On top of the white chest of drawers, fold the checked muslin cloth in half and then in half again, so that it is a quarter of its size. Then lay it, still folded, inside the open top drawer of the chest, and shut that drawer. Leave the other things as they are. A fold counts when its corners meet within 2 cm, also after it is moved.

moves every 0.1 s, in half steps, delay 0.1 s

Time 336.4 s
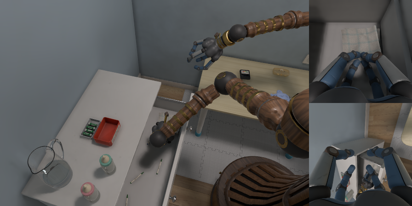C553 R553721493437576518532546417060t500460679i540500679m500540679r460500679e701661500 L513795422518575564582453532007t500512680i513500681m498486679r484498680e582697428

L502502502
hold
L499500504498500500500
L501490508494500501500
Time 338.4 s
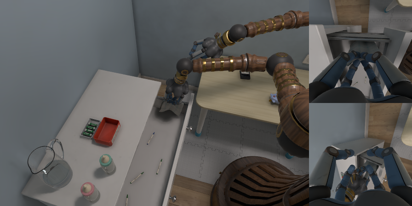C553 R553721493437576518532546417060t500460679i540500679m500540679r460500679e701661500 L522759452483598505586513549007t500512680i513500681m498486679r484498680e636676435

hold
hold
hold
hold
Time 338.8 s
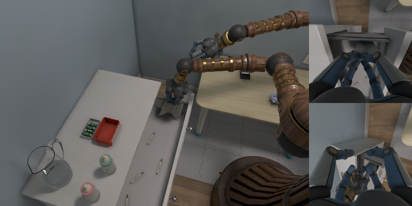C553 R553721493437576518532546417060t500460679i540500679m500540679r460500679e701661500 L521759451483598505586512549007t500512680i513500681m498486679r484498680e636676435

L502504502
hold
hold
hold
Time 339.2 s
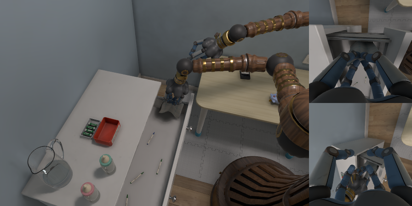C553 R553721493437576518532546417060t500460679i540500679m500540679r460500679e701661500 L522760451483598505586512549007t500512680i513500681m498486679r484498680e636676435

hold
L500504502
hold
hold
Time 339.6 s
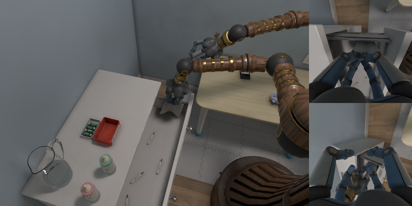C553 R553721493437576518532546417060t500460679i540500679m500540679r460500679e701661500 L522760451483598505586512549007t500512680i513500681m498486679r484498680e636676435

hold
hold
hold
hold
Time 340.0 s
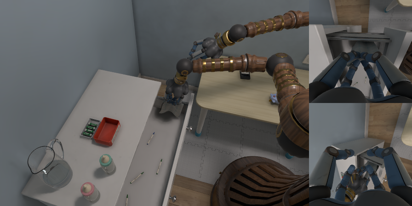C553 R553721493437576518532546417060t500460679i540500679m500540679r460500679e701661500 L522760451483598505586512549007t500512680i513500681m498486679r484498680e636676435

hold
hold
hold
hold
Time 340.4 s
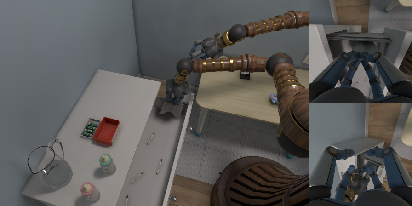C553 R553721493437576518532546417060t500460679i540500679m500540679r460500679e701661500 L522760451483598505586512549007t500512680i513500681m498486679r484498680e636676435

hold
hold
hold
hold
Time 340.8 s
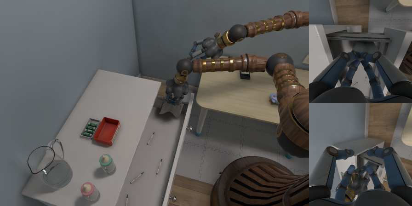C553 R553721493437576518532546417060t500460679i540500679m500540679r460500679e701661500 L522760451483598505586512549007t500512680i513500681m498486679r484498680e636676435

hold
hold
hold
hold
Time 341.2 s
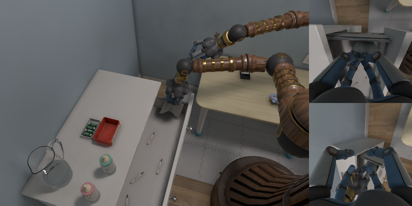C553 R553721493437576518532546417060t500460679i540500679m500540679r460500679e701661500 L522760451483598505586512549007t500512680i513500681m498486679r484498680e636676435

L501512496504500499500
L498522490513500496500
L493532481519500493500
L490540472525500492500
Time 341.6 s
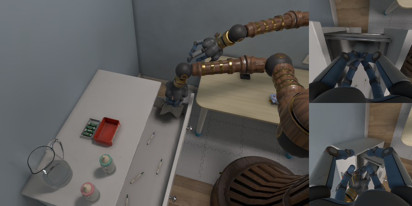C553 R553721493437576518532546417060t500460679i540500679m500540679r460500679e701661500 L521763450485598511587507549007t500512680i513500681m498486679r484498680e635677435

L488542460528500490500
L485540453528500488500
L483542451528502486500
L485546451529504484500
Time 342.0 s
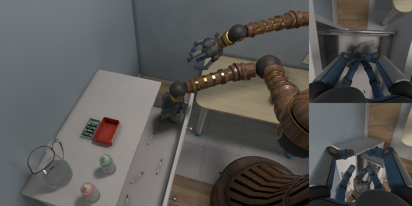C553 R553721493437576518532546417060t500460679i540500679m500540679r460500679e701661500 L519770442492595529587492550007t500512680i513500681m498486679r484498680e626680436

L485548451527504484500
L485550453524504485500e392536490
L486550458524504485500
L487550462522504485500
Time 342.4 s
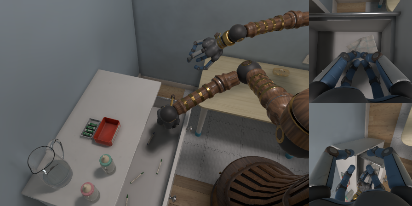C553 R553721493437576518532546417060t500460679i540500679m500540679r460500679e701661500 L515781431505586550586471542007t500512680i513500681m498486679r484498680e607687435

L491550466518504487500
L492548471514504488500
L492546475514504490500
L491542478513504492500
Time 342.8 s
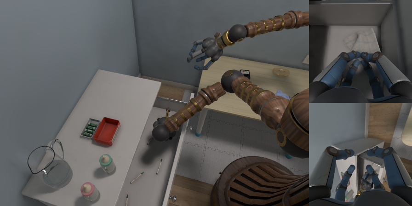C553 R553721493437576518532546417060t500460679i540500679m500540679r460500679e701661500 L513791424515578561583457535007t500512680i513500681m498486679r484498680e590696430

L496528485507504495500
hold
L502502502
hold
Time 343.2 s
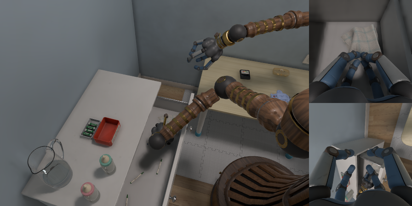C553 R553721493437576518532546417060t500460679i540500679m500540679r460500679e701661500 L513795421518574565583453531007t500512680i513500681m498486679r484498680e583701426

hold
hold
L498502502
hold
hold
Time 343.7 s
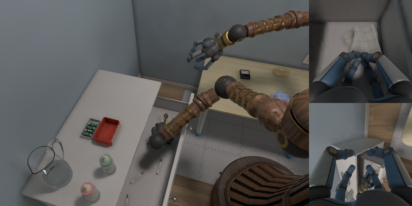C553 R553721493437576518532546417060t500460679i540500679m500540679r460500679e701661500 L512795421518574564583453531007t500512680i513500681m498486679r484498680e583701426

hold
L500492500496500501500
L500482498492500503500
L499472492487500504500
L498470486485500504500e505486509
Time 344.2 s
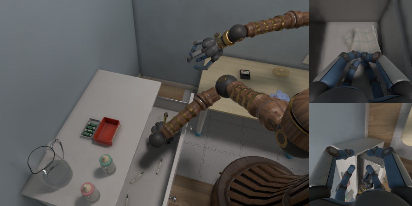C553 R553721493437576518532546417060t500460679i540500679m500540679r460500679e701661500 L512793421517576562583455532007t500512680i513500681m498486679r484498680e584700427

L495482477
L494500471
L494518471505500497500
L496526475511500496500
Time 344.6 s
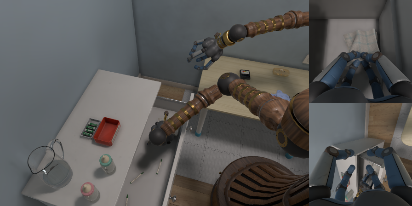C553 R553721493437576518532546417060t500460679i540500679m500540679r460500679e701661500 L511789416516581557584458535007t500512680i513500681m498486679r484498680e585699427

L497530481513500496500
L498530488510500498500
L499520494506500499500
L500508498
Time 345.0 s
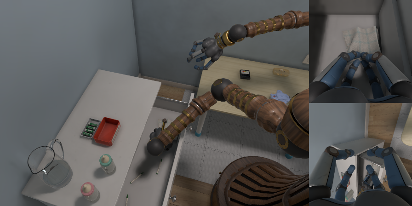C553 R553721493437576518532546417060t500460679i540500679m500540679r460500679e701661500 L510795411518575564583453531007t500512680i513500681m498486679r484498680e578704423

hold
hold
L500500502r502502499
L500496502t500503499i502500498m502497500r497502499
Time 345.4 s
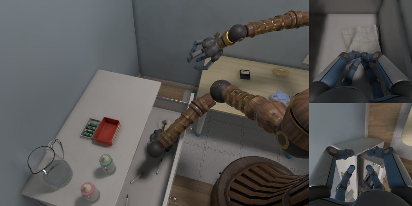C553 R553721493437576518532546417060t500460679i540500679m500540679r460500679e701661500 L510795410518574564582453531007t500512680i513500681m498486679r484498680e577704422

L498494498t500513501i512500499m502488500r489501499
L497494492t500516500i519500499m502482500r484501499
L495492481t500517500i518500500m501484500
L494488473t500510499
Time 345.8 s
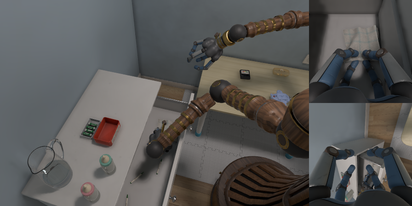C553 R553721493437576518532546417060t500460679i540500679m500540679r460500679e701661500 L510794409518574564582453531031t500525680i525500679m500474678r474500678e577704422

L491480468e466502487
L489472468e455488491
L489464476e449470501
L494456485e450454509
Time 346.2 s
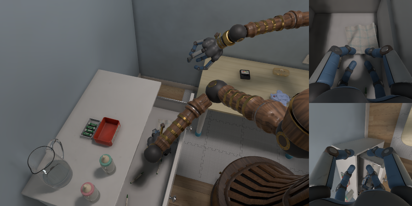C553 R553721493437576518532546417060t500460679i540500679m500540679r460500679e701661500 L507788401518574564583453531045t500532679i533500679m500467679r468500679e572703421

L496436489496500501500e450424521
L495416493490500502500e453394531
L500404500481500503500e482394538
L505402509475502504500e524420540
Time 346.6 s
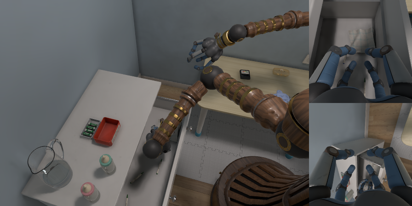C553 R553721493437576518532546417060t500460679i540500679m500540679r460500679e701661500 L506772399516578561583456534046t500533679i533500679m500467679r468500679e564686427

L508402515473502506500e543424539
L508402515473502508500e543410537
L506400515471500508500e550424530
L506400515471500506500e557430527
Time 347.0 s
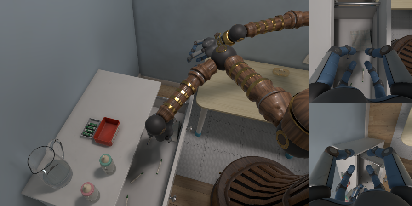C553 R553721493437576518532546417060t500460679i540500679m500540679r460500679e701661500 L507753400512587547585466540046t500533679i533500679m500467679r468500679e574665437

L508398517471500508500e554416520
L508400515471502508500e558428517
L506434511479502505500e535466507
L501476506
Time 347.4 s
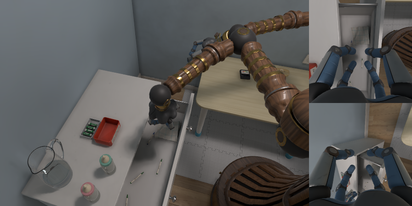C553 R553721493437576518532546417060t500460679i540500679m500540679r460500679e701661500 L509729402507596525587482546046t500533679i533500679m500467679r468500679e590649442

hold
L499504504
hold
hold
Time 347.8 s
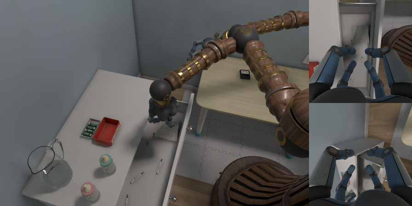C553 R553721493437576518532546417060t500460679i540500679m500540679r460500679e701661500 L508728402507597524587483546046t500533679i533500679m500467679r468500679e592647443

hold
L503500505
hold
hold
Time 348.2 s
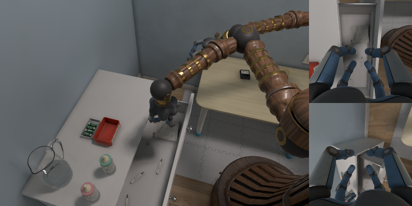C553 R553721493437576518532546417060t500460679i540500679m500540679r460500679e701661500 L509727402507597524587483546046t500533679i533500679m500467679r468500679e593647443

hold
R507510481500500502500
R512518457501500504500
R520526432501500506500
R527532413501500506500
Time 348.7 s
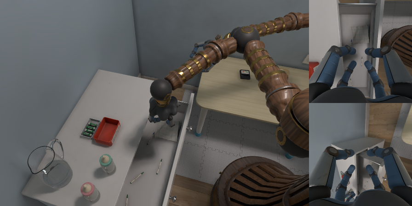C553 R554722488436575518532547418060t500460679i540500679m500540679r460500679e702663500 L509727402507597524587483546046t500533679i533500679m500467679r468500679e593647443

R528534407503500507500
R526534407503500507500
R524536405501500508500
R522538404501500508500
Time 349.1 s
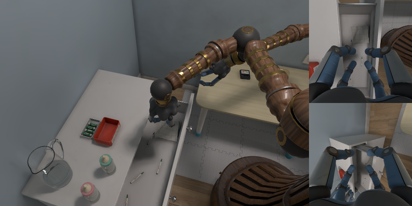C553 R560728468432571520529550419060t500460679i540500679m500540679r460500679e704675497 L509727402507597524587483546046t500533679i533500679m500467679r468500679e593647443

R514538403501500506500
R506542404501500506500
R496546406501500506500
R487546407501500506500
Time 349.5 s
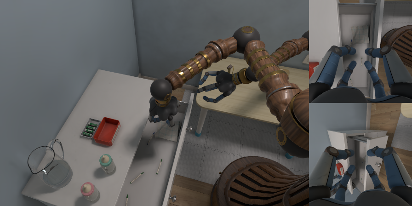C553 R563736446428566520526553419060t500460679i540500679m500540679r460500679e701690491 L509727402507597524587483546046t500533679i533500679m500467679r468500679e593647443

R481546408501500504500
R479548410501500504500
R477548410501500506500
R475548409501500506500
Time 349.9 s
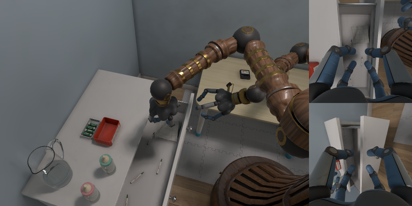C553 R559746425426563521524555420060t500460679i540500679m500540679r460500679e689704482 L509727402507597524587483546046t500533679i533500679m500467679r468500679e593647443

R475546411501500506500
R477546410501500506500
R477546412501500504500
R476544414501500504500
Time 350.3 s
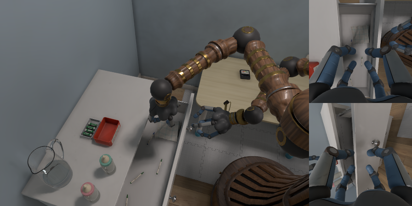C553 R553755405423560522521557420060t500460679i540500679m500540679r460500679e677716469 L509727402507597524587483546046t500533679i533500679m500467679r468500679e593647443

R478540416501500504500
R478538418
R477534422500498502500
R479532424
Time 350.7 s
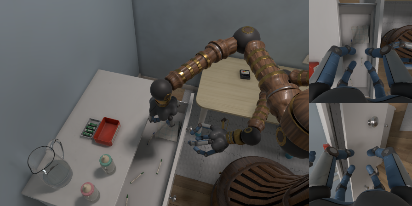C553 R548764385422558523520558421060t500460679i540500679m500540679r460500679e666724454 L509727402507597524587483546046t500533679i533500679m500467679r468500679e593647443

R479530426
R480530430
R488518458
hold
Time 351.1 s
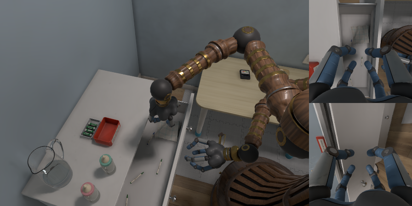C553 R543770370421558523520558421060t500460679i540500679m500540679r460500679e657728440 L509727402507597524587483546046t500533679i533500679m500467679r468500679e593647443

hold
hold
hold
hold
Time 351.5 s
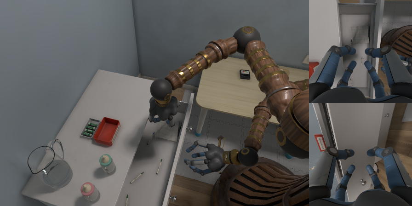C553 R543771366421557522520558421060t500460679i540500679m500540679r460500679e657729439 L509727402507597524587483546046t500533679i533500679m500467679r468500679e593647443

R500502502
R498502502
hold
hold
